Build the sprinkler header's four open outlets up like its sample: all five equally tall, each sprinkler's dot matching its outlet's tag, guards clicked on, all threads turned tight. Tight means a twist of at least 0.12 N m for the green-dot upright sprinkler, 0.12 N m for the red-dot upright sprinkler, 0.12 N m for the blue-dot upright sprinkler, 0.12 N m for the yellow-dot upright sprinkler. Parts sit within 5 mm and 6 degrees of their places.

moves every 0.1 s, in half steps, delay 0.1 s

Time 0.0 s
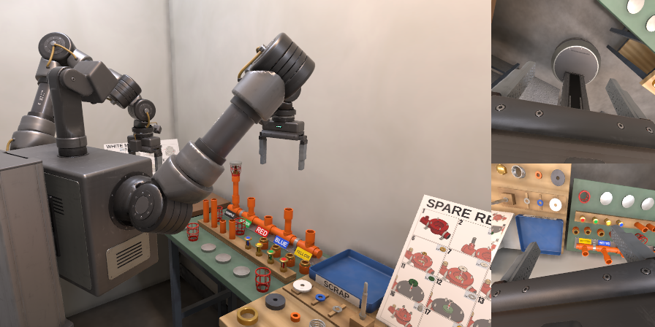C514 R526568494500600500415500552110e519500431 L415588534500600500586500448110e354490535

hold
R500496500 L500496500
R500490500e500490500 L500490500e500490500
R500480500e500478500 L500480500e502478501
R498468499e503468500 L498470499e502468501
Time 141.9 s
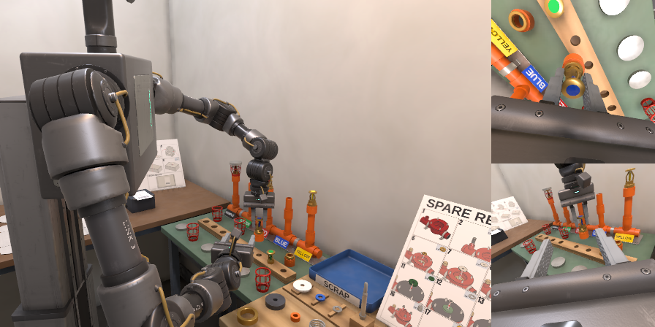C514 R497624494518500598598500482066e463605368 L512641550501600500400501506029e474543589

L480442427500464500500e532476481
L480442427500464500500e548450473
L480442427499462502500e556434465
L480444427499462502500e556436459
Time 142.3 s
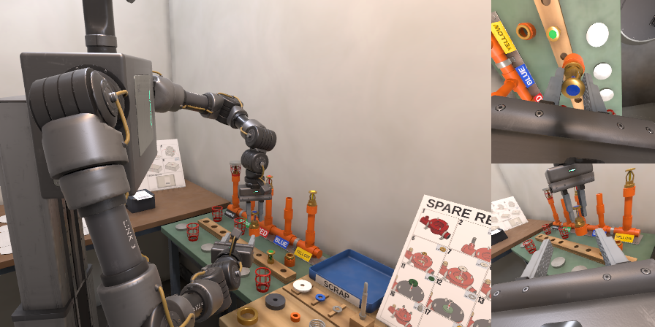C514 R497624494518500598598500482066e463605368 L507628534501600500402501479029e481537585

L480446430499464502500e553438452
L479450432499466502500e551438448
L480458440500470500500e545448446
L484470451500476500500e534466455
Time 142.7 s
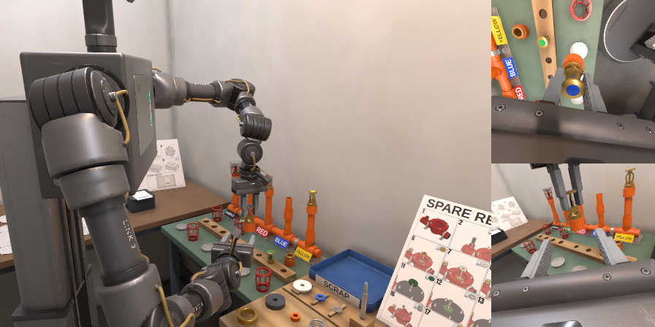C514 R497624494518500598598500482066e463605368 L503617519501600500411501454029e493523575

L489484464499484502500e521484468
L496494479499490502500e510502483
L497500490e504508495
Le501500498
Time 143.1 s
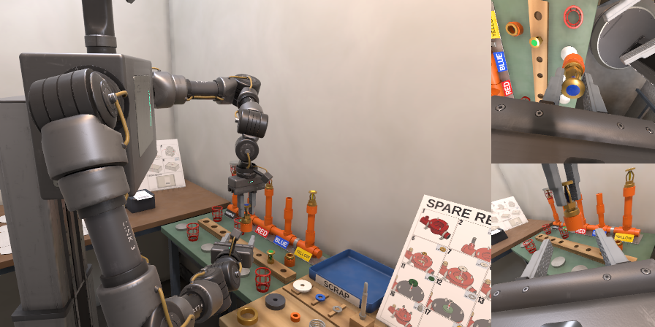C514 R497624494518500598598500482066e463605368 L501614513500600500417500445029e498519567

hold
hold
R501500508 L500500500500484500500
R504500521 L502500501500466500500
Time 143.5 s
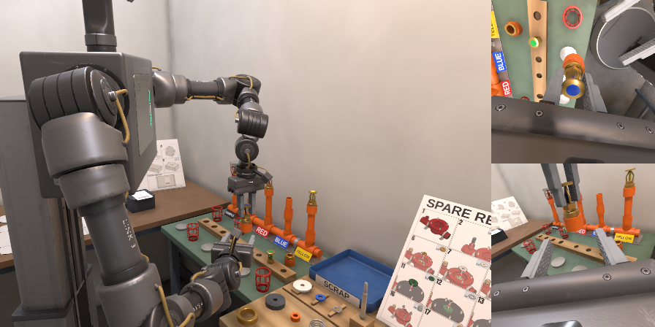C514 R497624494518500598598500482066e463604369 L500614513500600500417500444029e498519567

R507500538 L500500503500450500500
R508500549 L499500502500436500500
R510500560499498502500 L500498500500428500500
R511500566 L500498500500428500500e500500500
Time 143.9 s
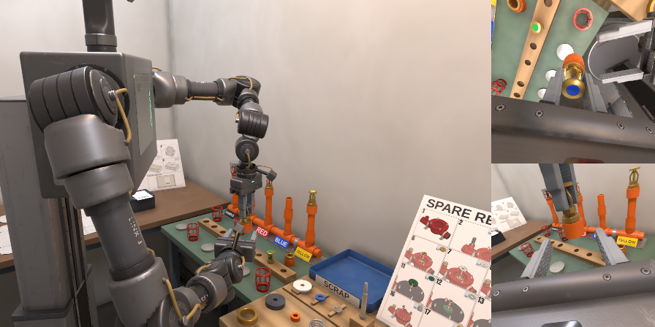C514 R498624503518500598598500482066e465605375 L500614513500600500447500415029e498520568

R512500561 L500500500500442500500
R510500550 L498500499500460500500
R508498539 L498498499500478500500
R504500528
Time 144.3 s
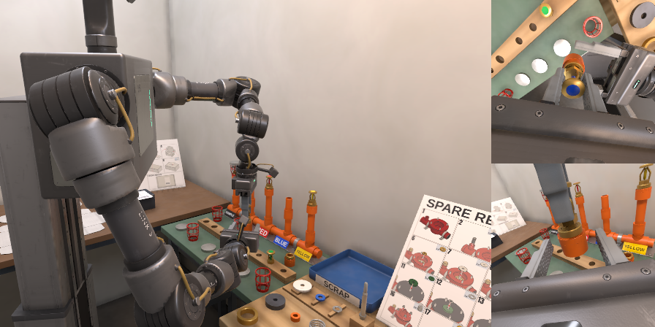C514 R501624515517500599599500483066e468605388 L501614513500600500483500401029e498521568

R502500514
hold
hold
R500498497500500500466
hold
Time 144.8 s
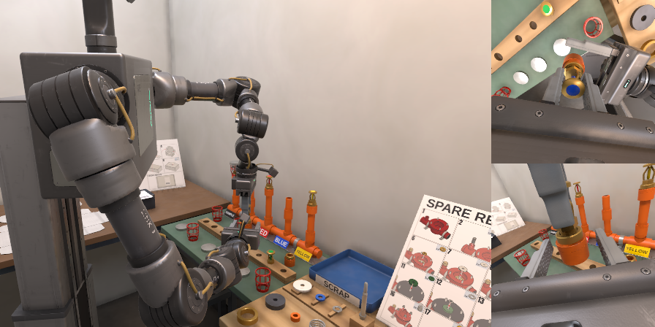C514 R501624518517500599599500483066e469605392 L500614513500600500484500401029e498521568

R500500500
hold
hold
hold
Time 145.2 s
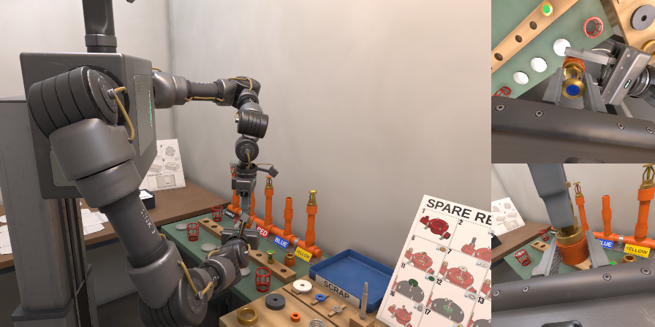C514 R501624518517500599599500483037e469605392 L500614513500600500484500401029e498521568

R500500500500500500494
hold
L500500500500502500500
L500498500500516500500
L500498500500534500500
L501498498500554500500
L500500497500572500500e503490500
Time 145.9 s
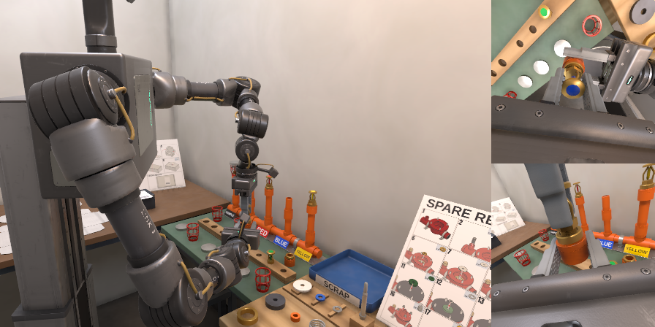C514 R501624518517500598598500483037e469605392 L501614513500600500472500404029e498521568

L498500499500590500500
L500498500500604500500
L500498500500610500500
Re500498500 L500498500500608500500e502492497
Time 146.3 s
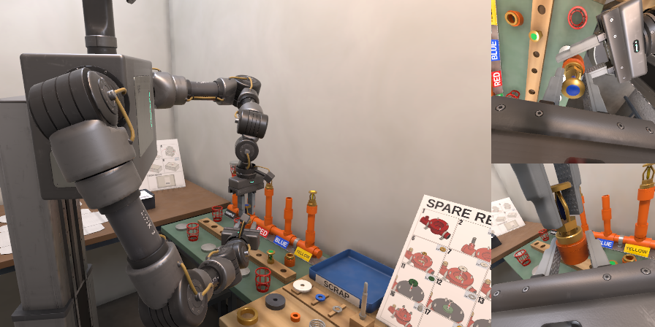C514 R501624518517500598598501483037e469605392 L501614513500600500419500441029e498520567

L500500500502608501500
L498500499502612501500
Re500498500 L498498499502610501500e502492497
L500498500502610501500
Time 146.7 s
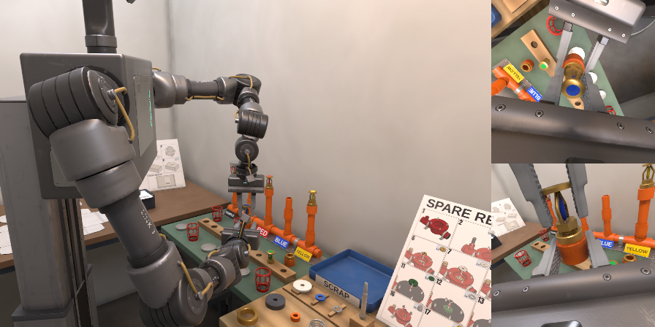C514 R501624518517500598598501483037e469605392 L501614513500600500402500518029e498519567

L500500500502610501500
L499500502502610501500e504488495
L500498500502610501500
L500498500502610501500
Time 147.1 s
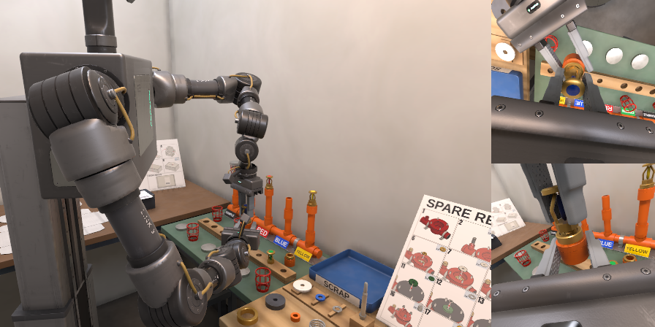C514 R501624518517500598598501483037e469605392 L500615513500600500447500585029e499517566

L500498500502610501500
L500500500502610501500e505492494
L500500500502610501500
L500500500503610500500
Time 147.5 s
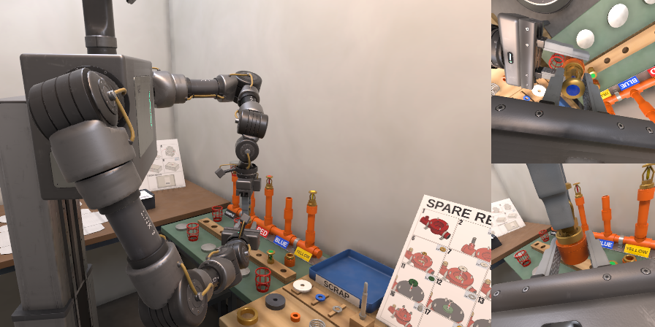C514 R502624518517500598598501483037e469605392 L500615513500600500526500597029e499516566

L500500500502610501500e504494495
L502498501500608500500
L502498501500610500500e501490498
L500498500501610498500
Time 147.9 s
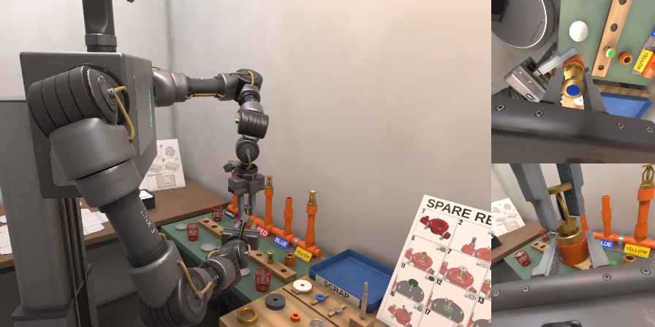C514 R502624518517500598598501483037e469605392 L500615513499600500588501547029e499515565

L500498500501610498500
L501498498500610500500e502488497
L501500498500608500500
L501500498500608500500
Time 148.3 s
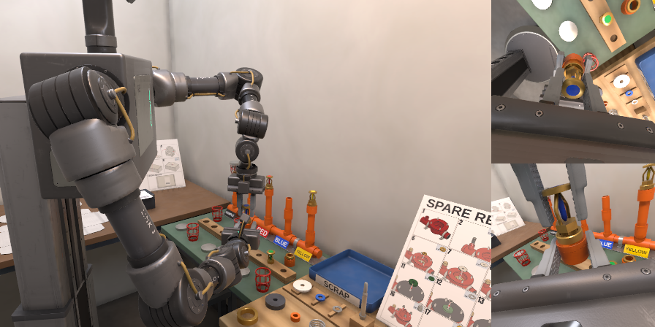C514 R501624518517500598598500483037e469605392 L500615513499600500594501467029e500513564

L500498500500598500500
L500498500498584499500e499492502
L500498500498564499500
L501498498498546499510
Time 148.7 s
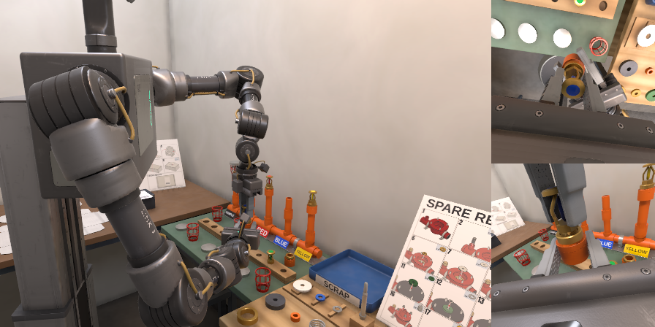C514 R501624518517501598598500483037e469605392 L500615513499600501549501413029e500512563

L501498498498524499500
hold
hold
hold
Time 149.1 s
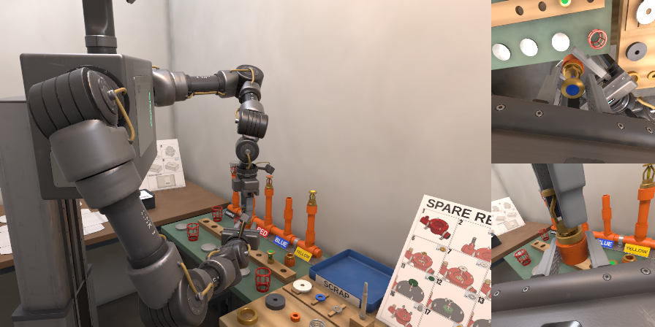C514 R501624518517500599599501483037e469605392 L501615513500600500529500404039e500512564

hold
hold
L497502500500484500500
L496502499500466500500
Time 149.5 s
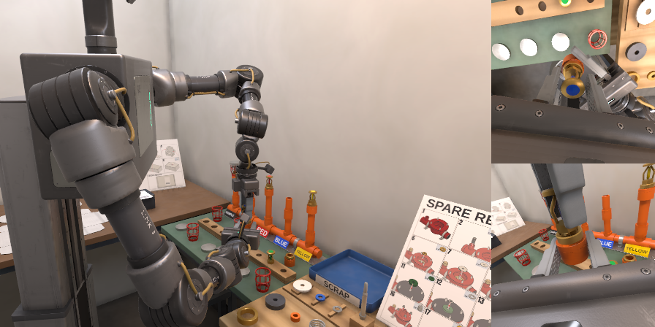C514 R501624518517500599599500483037e469605392 L501615513500600500530500405039e500512564

L496502499500444500500
L498500499500426500500e501498498
L500500500500410500500
L500498500500398500500
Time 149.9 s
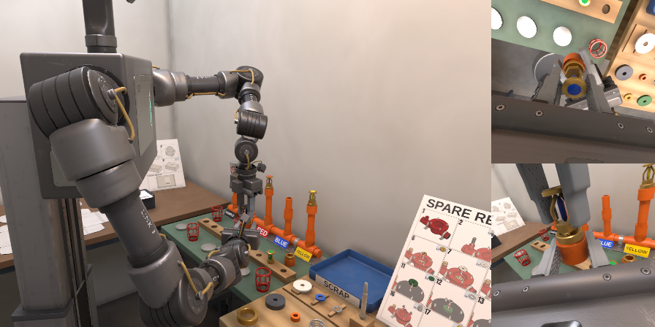C514 R501624518517500599599500483037e469605392 L500615513500600500570500429039e500513564

L498500499500394500500
L500500500500392500500
Re501500498 L500500500500390500500e499504502
L500500500500390500500
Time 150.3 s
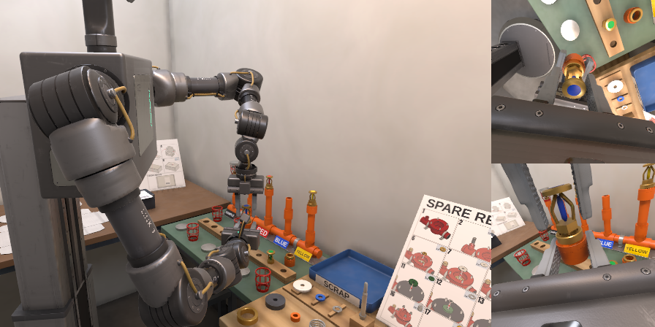C514 R501624518517500599599500483037e469605392 L500615513500600500600500501039e500514565

L500500500501390498500
Re502500501 L498500499501392498500e499504502
L498498499498390499500
L500498500498390499500
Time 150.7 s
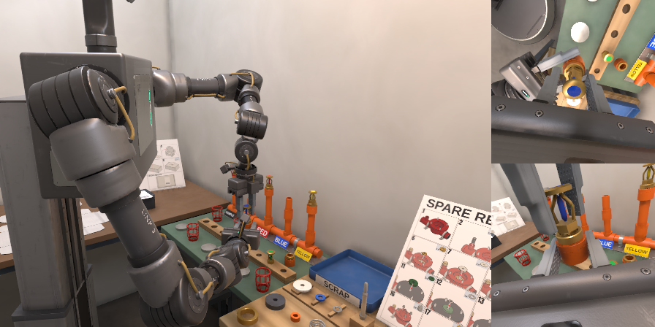C514 R501624518517500599599500483037e469605392 L500615513500600500568500574039e500515565

L500500500500390500500e502504501
L500500500500390500500
L500500500500390500500
L498500499500392500500e500504503
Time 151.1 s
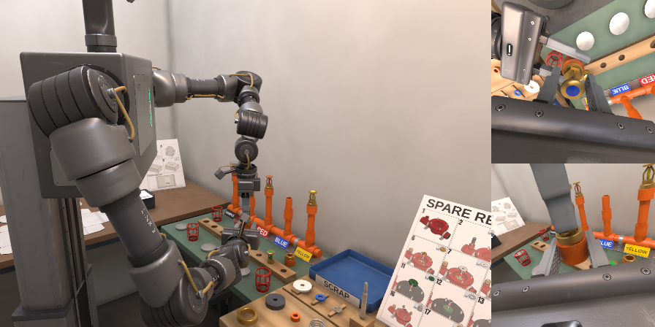C514 R501624518517500599599500483037e469605392 L500615513500600500491500600039e499517566

L500500500500392500500
L500500500500390500500
L500500500500390500500
L501500498500390500500e501500498
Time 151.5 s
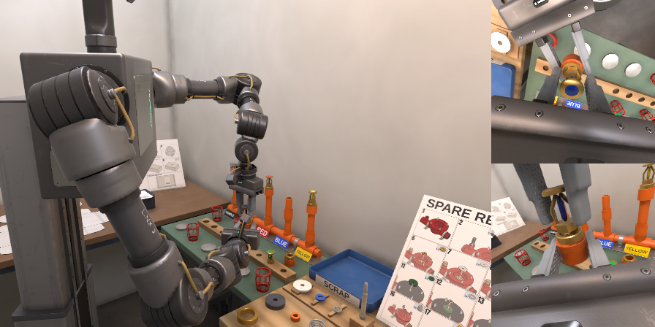C514 R501624518517500599599500483037e469605392 L500615513500600500421500562039e499518567

L500500500500392500500
L498500499500390500500
L498500499500390500500
L500500500500390500500e500502500
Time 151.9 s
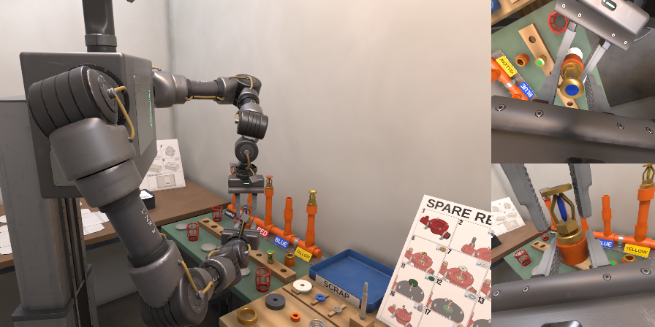C514 R501624518517500599599500483037e469605392 L500615513500600500401500485039e498519567

L500500500500390500500
L500498500500394500500
L500498500500402500500
L500500500500416500500
